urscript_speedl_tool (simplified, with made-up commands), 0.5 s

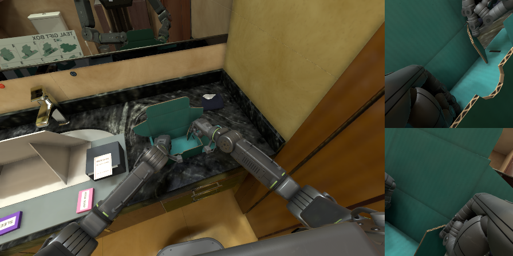R -4 580 451, -53 80 28, -41 -53 74, 0, tips 17 37 67, 15 39 104, 5 36 63, -9 34 56, -18 32 50. L -104 626 395, 6 97 25, 4 24 -97, 0, tips 18 -37 68, 17 -34 102, 5 -37 63, -8 -34 56, -19 -33 50. Base. Head -10 51. Camera 638, 0 78 63, 100 0 0

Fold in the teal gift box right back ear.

right: speedl(in_tool([0.022, 0.030, 0.029, -0.07, -0.39, 0.03]), a=5)
right: rq_move(255)
right: set_thumb([0.000, 0.000, 0.000])
right: set_index([-0.001, 0.003, 0.000])
right: set_middle([0.000, 0.000, 0.000])
right: set_ring([0.000, 0.000, 0.000])
right: set_little([0.000, 0.000, 0.000])
left: speedl(in_tool([0.000, 0.000, 0.000, 0.00, 0.00, 0.00]), a=5)
left: rq_move(255)
left: set_thumb([0.000, 0.000, 0.000])
left: set_index([0.002, 0.001, 0.000])
left: set_middle([0.000, 0.000, 0.000])
left: set_ring([0.000, 0.000, 0.000])
left: set_little([0.000, 0.000, 0.000])
set_base([0.000, 0.000, -0.002])
set_head([0.00, 0.00])
